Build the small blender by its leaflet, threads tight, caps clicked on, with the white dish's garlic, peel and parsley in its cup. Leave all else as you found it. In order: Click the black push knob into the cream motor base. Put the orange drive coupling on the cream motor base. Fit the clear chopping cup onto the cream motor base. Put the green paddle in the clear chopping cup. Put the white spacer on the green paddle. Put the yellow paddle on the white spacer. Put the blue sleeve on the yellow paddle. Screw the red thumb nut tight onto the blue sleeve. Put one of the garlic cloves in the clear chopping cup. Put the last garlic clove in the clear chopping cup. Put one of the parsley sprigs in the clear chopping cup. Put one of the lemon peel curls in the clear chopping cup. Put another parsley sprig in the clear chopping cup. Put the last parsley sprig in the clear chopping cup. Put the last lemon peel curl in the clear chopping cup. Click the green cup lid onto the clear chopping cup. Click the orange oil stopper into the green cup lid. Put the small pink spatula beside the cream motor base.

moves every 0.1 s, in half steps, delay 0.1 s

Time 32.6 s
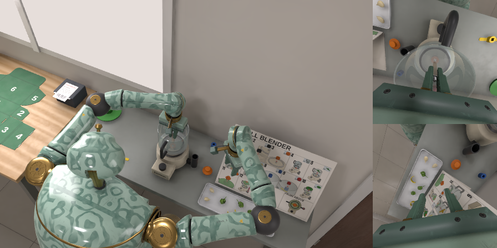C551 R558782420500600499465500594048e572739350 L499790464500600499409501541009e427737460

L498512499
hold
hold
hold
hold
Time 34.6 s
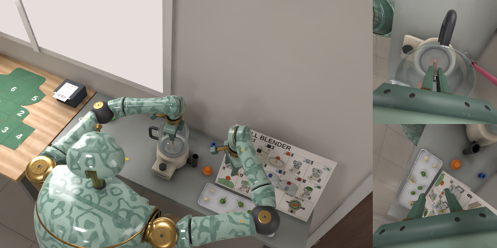C551 R558782420500600500465500594048e572739350 L499794464499600499532501595010e428752462

L500500500498526499500e503520500
L500500500498516499500
hold
hold
L500498500500500500500
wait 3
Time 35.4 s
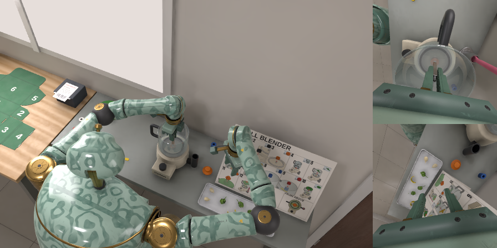C551 R557782420500600500465500594048e572738350 L499794464499600499544501590010e429754462

L500500500500500500514
hold
hold
L498498499
L498494499498502499500
L498482499498504499500
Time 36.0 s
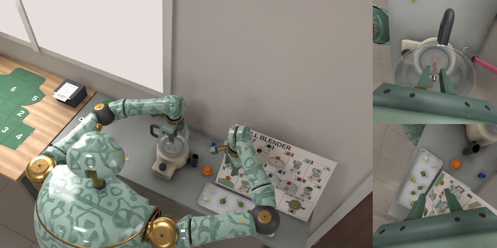C551 R558782420500600500465500594048e572738350 L499794464499600499544501590024e429754462

L500468500
L498448499500502500500
L496438499500496500500
L484440500500480500500
L467452501500462500505
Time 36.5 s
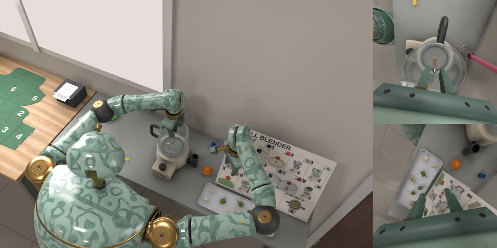C551 R558782420500600500465500594048e572738350 L499783464500600499543501590024e428745461

L445460503500446500500
L424470503499436502500
L407486505499432502500
L398504505499432502506e398478531
L395522506499434502500e393490527
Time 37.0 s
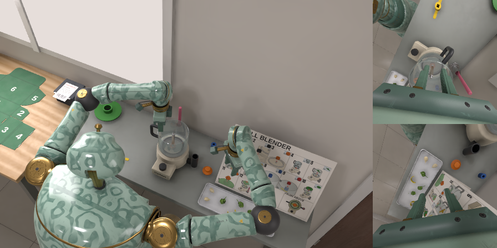C551 R558782420500600500465500594048e572738350 L484775465501600499499501600029e413736466

L393534506499436502500e390500522
L393542506499440502500
L394550504499442502504
L395558506499446502500
L398562505499448502500
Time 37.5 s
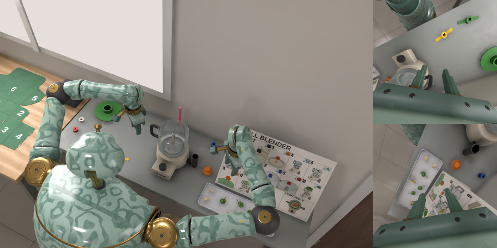C551 R557782420500600500465500594048e572738350 L457784466501600500446501584039e385736471

L397564504499448502500
L400566504499450502505
L401568505499450502500
L405570506499452502504
L410570504500452500500
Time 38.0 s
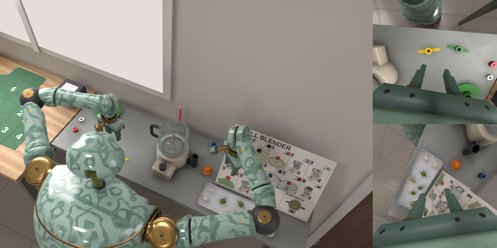C551 R558782420500600500465500594048e572738350 L428803468500600500412501547048e353746466

L418566504500456500500
L431558501500460500500
L446548502500466503500
L466536503502472501500
L483528501500480500500
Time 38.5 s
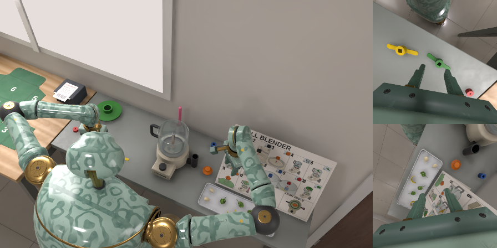C551 R557782420500600500465500594048e572738350 L410818468500600500401500513048e338754458

L493522499500490500500
L497516500
hold
L501502498
hold
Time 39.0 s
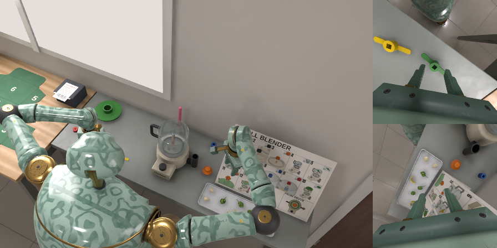C551 R558782420500600500465500594048e572738350 L409823468500600500400500506048e338756457

hold
hold
L500510497
L501520496
L501522496
L501516498500500500460
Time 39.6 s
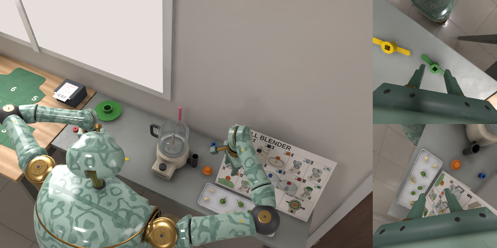C551 R557782420500600500465500594048e572738350 L409825468500600500400500507048e338757458

L500508500498500499460
L500502500500500500460
L498500499
hold
hold
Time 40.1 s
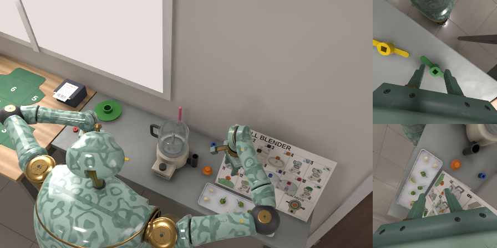C551 R557782420500600500465500594048e572738350 L409827468500600500400500507048e339758458

hold
L500498500500500500475
hold
L500488500
L504474498
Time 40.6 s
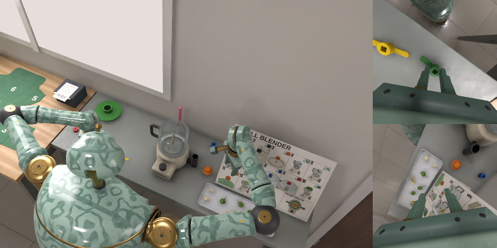C551 R558782420500600499465500594048e572738350 L409827468500600500400500507024e339757458

L521456497500498500500
L542442497
L564426496500498500500
L578416495500498500500
L586412492500496500500
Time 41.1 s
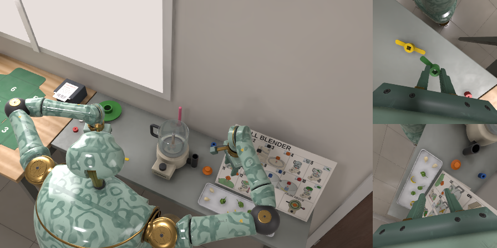C551 R558782420500600499465501594048e572738350 L419813467500600500400500505024e345751462

L590410493
L593414492500498500500
L597416494500496500500
L600420493
L603426493500496497500
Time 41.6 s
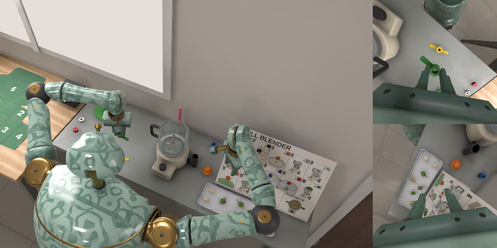C551 R557782420500600499465501594048e572738350 L444790466499600500400499502024e369734468

L607432491500496497500
L611440492500494500500
L617448492500494500500e617476476
L620460492501494498500
L616478493501494498500
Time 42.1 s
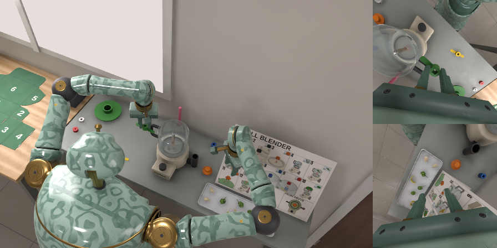C551 R558782420500600499465501594048e572738350 L473775465499600499400499497024e398723465

L606490496501492498500
L588498496
L569502499503494497500
L547504500
L528502501e529516491
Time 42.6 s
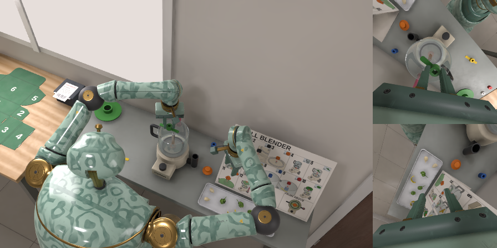C551 R558782420500600499465500594048e572739350 L497773463500600500400500492024e426724455

L514500502e517516499
Le506512502
L499502502500498500500
hold
hold
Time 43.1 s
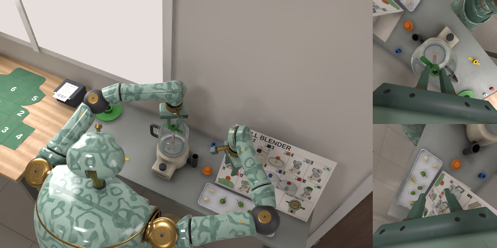C551 R558782420500600500465500594048e572739350 L499773464500600500400500491024e428727455

hold
L500508500
L499522502
L499538502
L500546503
L500544500
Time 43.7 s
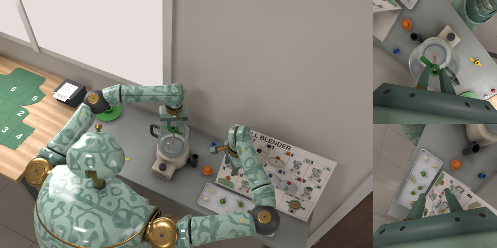C551 R558782420500600500465500594048e572739350 L499780464500600500400500491024e427730457

L498534499
L498522499
L500514500
hold
hold
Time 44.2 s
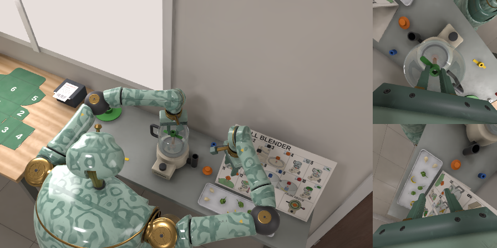C551 R557782420500600500465500594048e572738350 L499785464500600500400500491024e427733458

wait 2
L500502500
L500494500
L500482500
L500470497
L498456496
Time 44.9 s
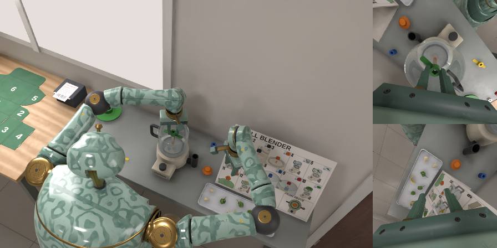C551 R558782420500600499465501594048e572739350 L500783465500600500400500491024e427732458

L498448499
L498456499
L498470499
L500486500
L500494500
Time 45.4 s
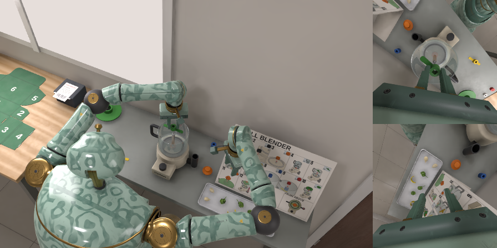C551 R558782420500600500465500594048e572739350 L499773464500600500400500491024e428727454

hold
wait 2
L498510499
L500522497501496498500
L500538497501494498500
L501546498500494500500
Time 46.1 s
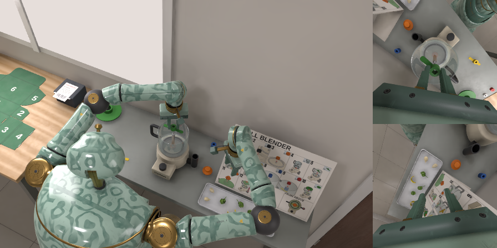C551 R558782420500600500465500594048e572739350 L500776464501600501401501489024e427728456

L501544498500496500500
L500532497
L498522499
L498514499
hold
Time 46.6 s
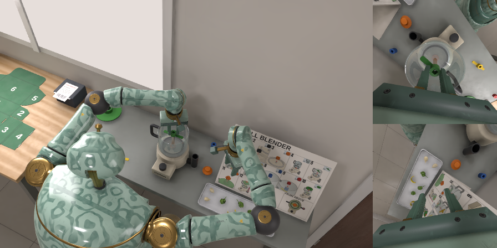C551 R558782420500600500465500594048e572739350 L500785464500600501401501487024e427732458

hold
hold
L500512500
L500528500
L500548500
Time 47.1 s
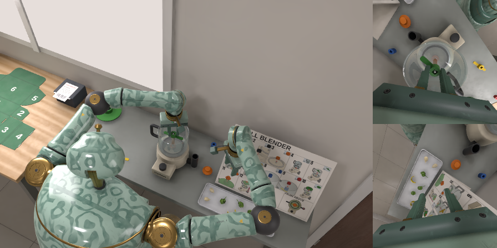C551 R558782420500600500465500594048e572739350 L500788464500600501401500487024e427734458

L500560500
L500560500
L500546500
L500530500
L500520500
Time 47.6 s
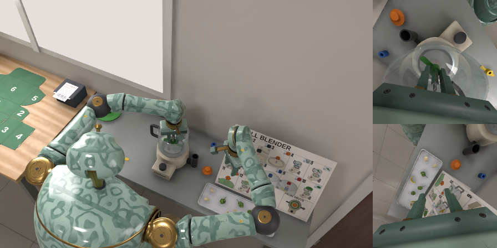C551 R557782420500600500465500594048e572739350 L500801464500600501401500487024e427741461

hold
hold
hold
L500500500500500500514
hold
hold
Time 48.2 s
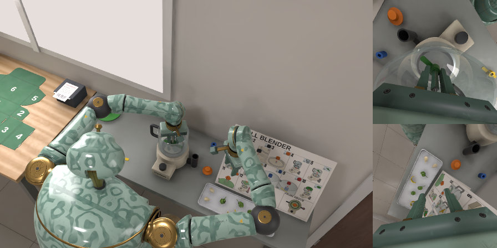C551 R558782420500600500465500594048e572739350 L500802464500600501401500487029e427741461

hold
L498490499
L498476499
L498454499
L498432499
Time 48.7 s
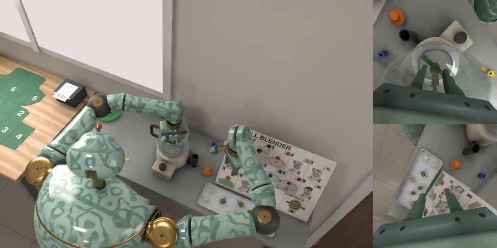C551 R558782420500600499465500594048e572739350 L500799464500600501401500487038e427740461

L498418499
L497416497
L486426504500502500500
L466440516500506500500
L439452529500510500500
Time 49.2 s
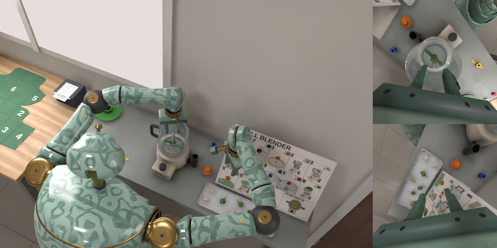C551 R558782420500600500465500594048e572738350 L498780465501600501401501488038e426730457

L411464540500512500500
L391482544500514500504
L383502548499514502500e387512543
L383520548499512502500e388526539
L383534548500510503500e389534532
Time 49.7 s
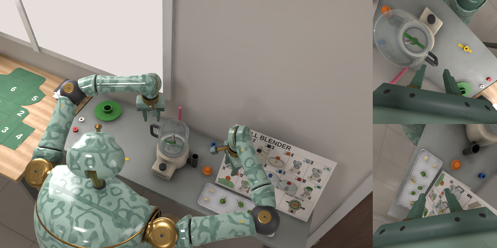C551 R558782420500600500465500594048e572739350 L470776476501600501400501500042e398729467

L385544546500508503500
L389546544499508502500
L390552546499508502506
L392554547500506500500
L393554546500506500500
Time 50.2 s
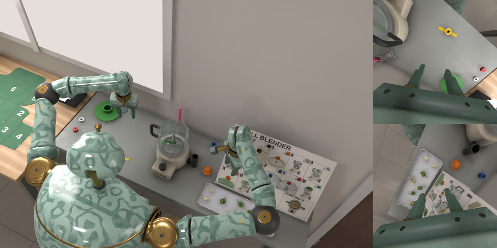C551 R558782420500600500465500594048e572738350 L441788488501600500400501507048e371740470

L393554546
L396556545502504501500
L396558545502506501500
L396556545
L395556547500504500500
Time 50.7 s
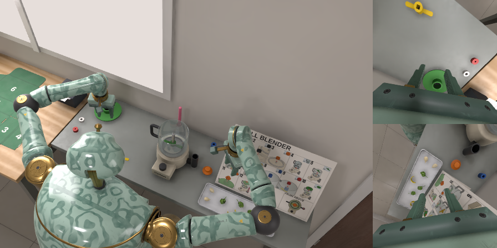C551 R558782420500600500465500594048e572738350 L413803499501600500401501511048e349752465

L397556547500504500500
L401556545502504501500
L410554541502504501500
L422546536
L439538529502502501500
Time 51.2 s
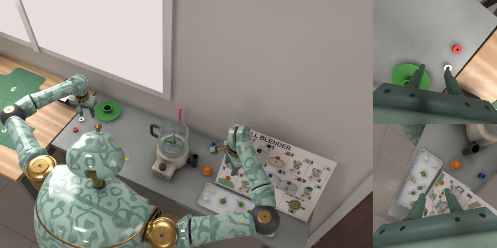C551 R557782420500600500465500594048e572738350 L390816509501600500401501515048e339759458

L455530522502502501500
L473524514
L488518505500502500500
L497514500
L501508498
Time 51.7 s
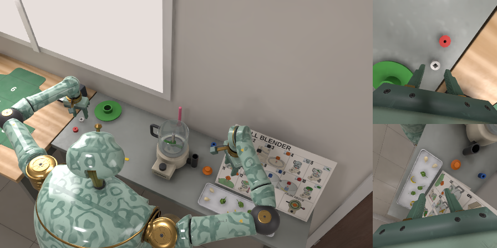C551 R557782420500600500465500594048e572738350 L382823513500600500401500517048e337762456

hold
hold
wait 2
L497508495
L495518490
L496524492
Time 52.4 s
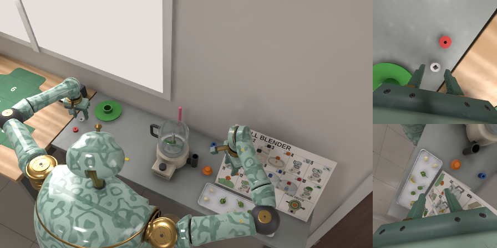C551 R558782420500600500465500594048e572738350 L382825512500600500401500517048e337762456

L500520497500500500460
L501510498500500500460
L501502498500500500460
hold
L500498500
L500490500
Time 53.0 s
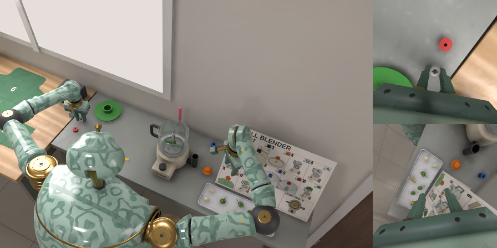C551 R557782420500600500465500594048e572738350 L382829512500600500401500517025e336763456

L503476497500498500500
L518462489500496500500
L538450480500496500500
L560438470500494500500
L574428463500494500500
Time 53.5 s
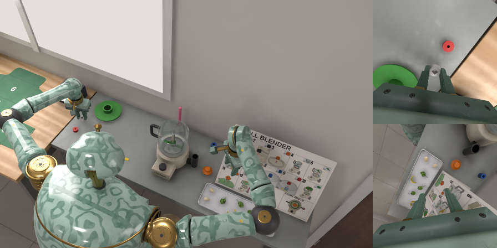C551 R557782420500600499465500594048e572738350 L385822510500600500401500515025e337761456

L583424458500494500500
L590426456499494502500
L593430456497492500500
L594434454498492499500
L596436455500492500500
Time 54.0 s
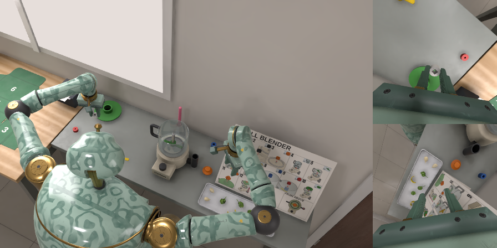C551 R558782420500600499465501594048e572738350 L408803500500600500400500508025e346754463

L597438454500494500500
L599442455498492499500
L601446455498492499500
L604450455500492500500
L605454453500492500500
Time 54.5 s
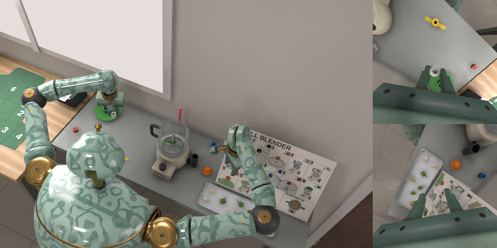C551 R557782420500600499465501594048e572738350 L436786488500600500400500501025e369738470

L605458453500490500500
L607464454500490497500
L610468454500490497500
L611472453500490497500
L613476454501488498500
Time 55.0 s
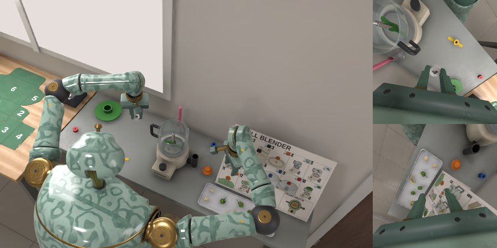C551 R557782420500600499465501594048e572738350 L462777478500600500400500493025e391729469

L613482454500486500500e611488466
L603488459501486498500
L594492464500488497500
L577494471500488497500
L559496477501488498500
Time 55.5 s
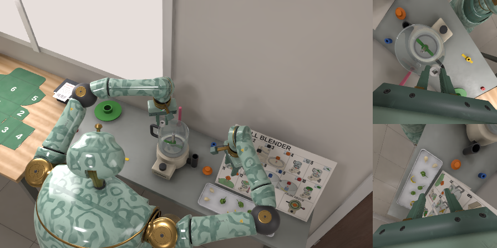C551 R558782420500600499465501594048e572738350 L492773467500600500402500480025e422726457

L539496486501490498500
L522496493501492498500
L510498498
hold
hold
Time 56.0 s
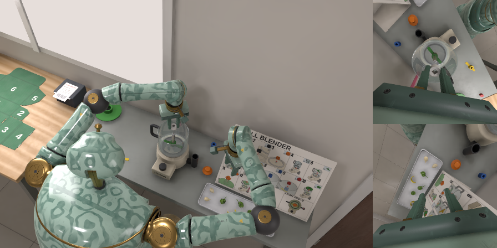C551 R558782420500600500465500594048e572738350 L500772464500600501404500473025e428726454

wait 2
L498510499500498500500
L500524497
L500542500500496500500
L500550500500494500500
L500548500
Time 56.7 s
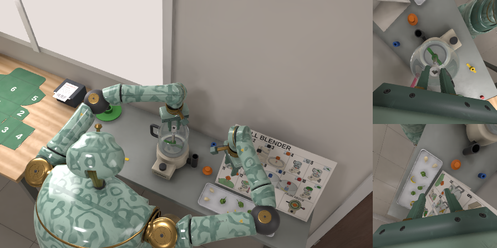C551 R558782420500600500465500594048e572738350 L500777464500600501404500472025e428728455

L500536500
L498524499
L498516499
hold
hold
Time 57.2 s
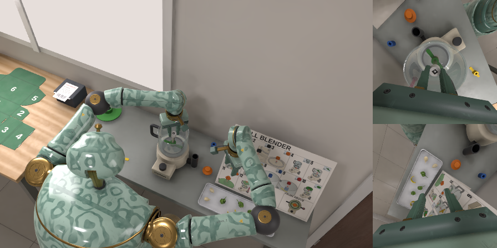C551 R558782420500600500465500594048e572738350 L500786464500600501405500470025e427732457

hold
hold
L500508500
L500520500
L500536500
L500544500
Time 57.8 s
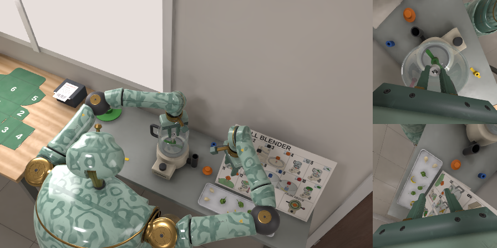C551 R557782420500600500465500594048e572738350 L500789464500600501405500470025e427733458

L500542500
L500534500
L500522500
L500514500
L500506500
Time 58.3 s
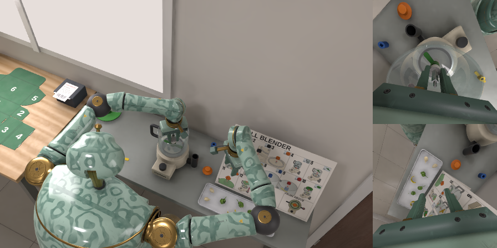C551 R558782420500600500465500594048e572738350 L500798464500600501405500470025e427738460

hold
hold
hold
L500500500500498500514
hold
hold
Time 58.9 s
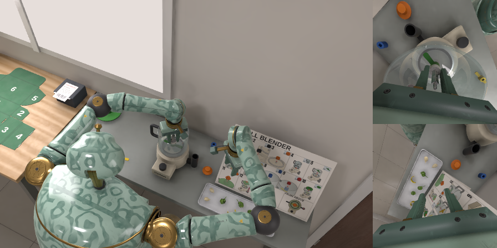C551 R558782420500600500465500594048e572738350 L500799464500600501405500469039e428739460

hold
L498490499
L498476499
L498454499
L500432497
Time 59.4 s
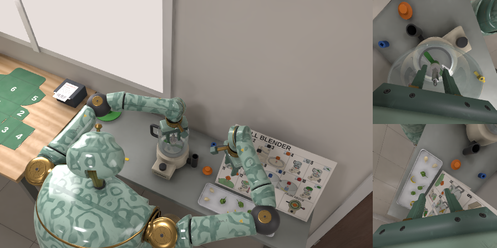C551 R558782420500600499465500594048e572738350 L500796464500600501405500469039e427738460

L497424497
L488428498
L467438498
L437444497
L413460494
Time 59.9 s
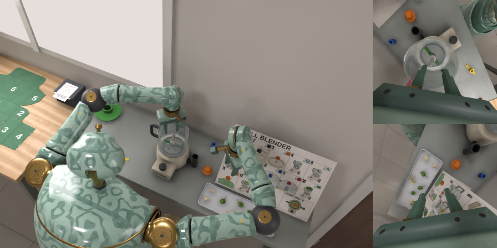C551 R558782420500600500465500594048e572738350 L496778464500600501405500469039e425728457

L395482494
L390512493499502502505
L392538495
L400560494
L407574492e413544531
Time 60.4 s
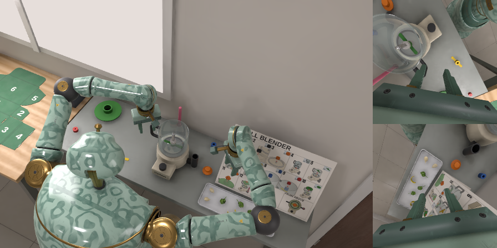C551 R558782420500600500465500594048e572738350 L470779462500600501405501470044e399723465

L416584491497500500504
L423590492
L427592493
L431594494
L439590495
